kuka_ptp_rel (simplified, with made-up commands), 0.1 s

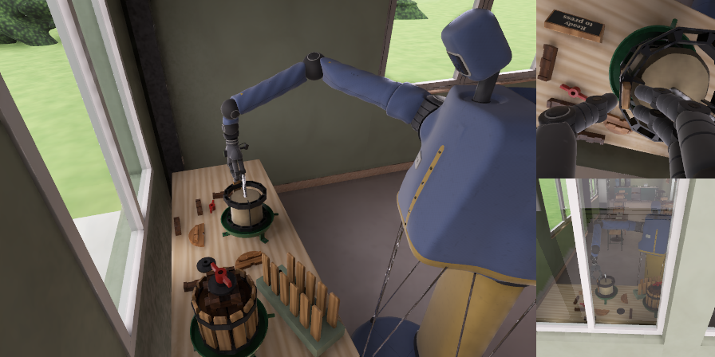R joints 106 38 -124 80 -67 19 0, 889 -370 288, -2 5 -100, -65 75 5, 22, tips 0 -23 176, 15 22 178, -15 22 178. Torso joints 776. Base. Camera 471 882 1095, 17 -83 -54, -98 -18 -4

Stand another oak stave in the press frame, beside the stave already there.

PTP_REL {A1 1.67, A2 -0.15, A3 -0.03, A4 0.57, A5 -1.14, A6 0.98, A7 -3.49}
GRIP(24.8)
